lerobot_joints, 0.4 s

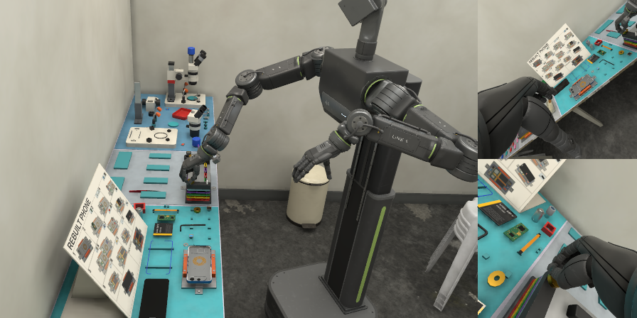R joints 65 29 -101 74 30 -52 88, 609 -163 102, 1 0 -100, 98 -22 1, 0, tips 22 43 99, 19 48 104, 6 53 105, -8 36 47, -18 35 42. L joints 129 102 -121 138 75 -67 26, 388 324 386, 0 0 -100, -97 25 0, 81, tips 13 10 103, 18 -89 104, 3 -90 105, -11 -90 102, -24 -88 86. Torso joints 867. Base. Camera 991 1235 1016, -33 -81 -48, -94 34 7
{"right_j1.pos": 64.9, "right_j2.pos": 29.4, "right_j3.pos": -100.5, "right_j4.pos": 73.8, "right_j5.pos": 30.4, "right_j6.pos": -52.3, "right_j7.pos": 87.5, "right_grip.pos": 0, "right_thumb_x.pos": 22.2, "right_thumb_y.pos": 42.9, "right_thumb_z.pos": 98.7, "right_index_x.pos": 18.8, "right_index_y.pos": 47.9, "right_index_z.pos": 104.2, "right_middle_x.pos": 5.7, "right_middle_y.pos": 53.2, "right_middle_z.pos": 105.2, "right_ring_x.pos": -8.2, "right_ring_y.pos": 35.9, "right_ring_z.pos": 46.6, "right_little_x.pos": -18.4, "right_little_y.pos": 35.1, "right_little_z.pos": 42.5, "left_j1.pos": 129.1, "left_j2.pos": 101.5, "left_j3.pos": -120.5, "left_j4.pos": 138.3, "left_j5.pos": 75.5, "left_j6.pos": -66.9, "left_j7.pos": 25.9, "left_grip.pos": 100, "left_thumb_x.pos": 12.6, "left_thumb_y.pos": 10.3, "left_thumb_z.pos": 103.3, "left_index_x.pos": 17.7, "left_index_y.pos": -89.1, "left_index_z.pos": 104.2, "left_middle_x.pos": 3.3, "left_middle_y.pos": -89.6, "left_middle_z.pos": 105.2, "left_ring_x.pos": -10.5, "left_ring_y.pos": -90.1, "left_ring_z.pos": 102.1, "left_little_x.pos": -23.6, "left_little_y.pos": -87.9, "left_little_z.pos": 85.7, "t1.pos": 866.6, "forward.pos": 0.0, "left.pos": 0.0, "turn_left.pos": 0.0}

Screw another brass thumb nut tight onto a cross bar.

{"right_j1.pos": 64.9, "right_j2.pos": 29.3, "right_j3.pos": -100.4, "right_j4.pos": 73.8, "right_j5.pos": 30.5, "right_j6.pos": -52.3, "right_j7.pos": 87.4, "right_grip.pos": 0, "right_thumb_x.pos": 16.4, "right_thumb_y.pos": 52.8, "right_thumb_z.pos": 93.5, "right_index_x.pos": 17.1, "right_index_y.pos": 35.7, "right_index_z.pos": 100.1, "right_middle_x.pos": 4.7, "right_middle_y.pos": 36.6, "right_middle_z.pos": 98.2, "right_ring_x.pos": -8.2, "right_ring_y.pos": 36.0, "right_ring_z.pos": 46.4, "right_little_x.pos": -18.1, "right_little_y.pos": 35.1, "right_little_z.pos": 42.5, "left_j1.pos": 129.1, "left_j2.pos": 101.7, "left_j3.pos": -120.5, "left_j4.pos": 138.4, "left_j5.pos": 75.5, "left_j6.pos": -67.0, "left_j7.pos": 25.8, "left_grip.pos": 100, "left_thumb_x.pos": 12.6, "left_thumb_y.pos": 10.3, "left_thumb_z.pos": 103.3, "left_index_x.pos": 17.7, "left_index_y.pos": -89.1, "left_index_z.pos": 104.2, "left_middle_x.pos": 3.3, "left_middle_y.pos": -89.6, "left_middle_z.pos": 105.2, "left_ring_x.pos": -10.5, "left_ring_y.pos": -90.1, "left_ring_z.pos": 102.1, "left_little_x.pos": -23.6, "left_little_y.pos": -87.9, "left_little_z.pos": 85.7, "t1.pos": 866.7, "forward.pos": -0.1, "left.pos": 0.0, "turn_left.pos": 0.0}
